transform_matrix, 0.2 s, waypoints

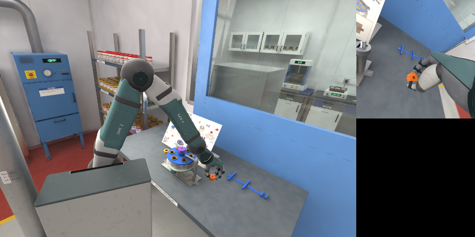R 75 -458 150, 0 0 -100, 0 -100 0, 22, tips 15 27 125, 22 65 126, 4 63 125. Base. Camera -458 -56 729, 85 -33 -40, -34 -94 5
matrix: 1.000 0.005 -0.003 0.075 0.005 -1.000 0.000 -0.458 -0.003 0.000 -1.000 0.150; gripper: 0.022; thumb: 0.015 0.027 0.125; index: 0.022 0.065 0.126; middle: 0.004 0.063 0.125
base: 0.000 0.000 0.000

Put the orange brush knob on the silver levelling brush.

matrix: 0.992 0.127 0.001 0.133 0.127 -0.992 0.001 -0.449 0.001 -0.001 -1.000 0.185; gripper: 0.007; thumb: 0.017 0.041 0.121; index: 0.021 0.055 0.123; middle: 0.004 0.059 0.124
